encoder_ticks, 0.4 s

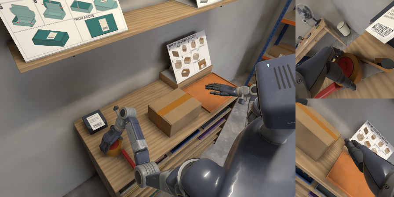R joints 92 18 -31 117 60 -96 -43, 367 -411 153, 31 5 -95, 94 17 31, 29, tips 56 104 74, 27 143 97, 4 153 102, -18 144 98, -40 124 84. L joints 6 45 -26 63 -20 -108 90, 578 257 51, 0 1 -100, -12 -99 -1, 96, tips 16 13 123, 21 -106 124, 4 -103 126, -13 -100 122, -28 -99 105. Torso joints 593. Base. Camera 39 431 932, 55 -45 -70, -63 -78 0
3091,2250,1693,3374,2726,960,1557,29,56,104,74,27,143,97,4,153,102,-18,144,98,-40,124,84,2115,2555,1751,2768,1818,823,3072,96,16,13,123,21,-106,124,4,-103,126,-13,-100,122,-28,-99,105,593,0,0,2048

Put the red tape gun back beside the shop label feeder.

3091,2250,1692,3373,2725,961,1557,29,56,104,74,27,143,97,5,153,102,-18,144,98,-40,125,83,2116,2553,1751,2766,1819,827,3072,90,15,9,124,20,-103,125,4,-102,126,-12,-100,122,-28,-98,105,593,0,0,2048
